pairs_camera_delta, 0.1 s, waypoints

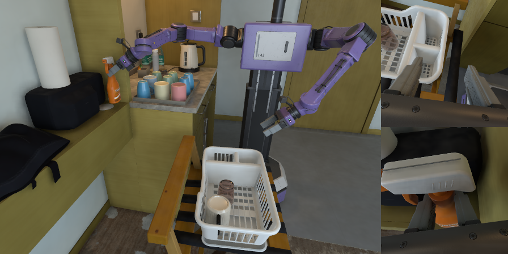R -388 -267 1141, -82 50 29, 4 -46 89, 33. L 340 8 1058, -76 53 37, 12 -45 88, 70. Camera 1304, 1 -89 -45

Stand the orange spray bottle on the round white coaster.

R: position x=-44 y=-4 z=+4 rotation rx=+0.0 ry=+1.3 rz=+1.8 grip=-33 | L: position x=+1 y=+0 z=+0 rotation rx=-0.2 ry=-0.2 rz=+0.0
